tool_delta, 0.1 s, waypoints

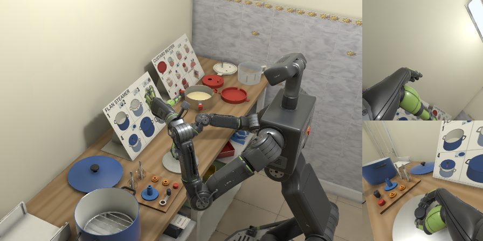R 10 1368 1612, -3 65 -76, -100 0 4, 26, tips 15 25 124, 24 67 125, 6 65 126, -10 40 61, -21 40 55. L -57 901 1449, 14 0 99, 96 24 -13, 96, tips 15 12 123, 21 -106 124, 4 -106 125, -13 -107 122, -28 -104 102. Base. Camera 1400, 1 58 81, 100 -1 0

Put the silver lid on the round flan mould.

R500500499499501500486t500507498i500498500m500498499r500500499l500500499 L501500500500500500500 B500500500
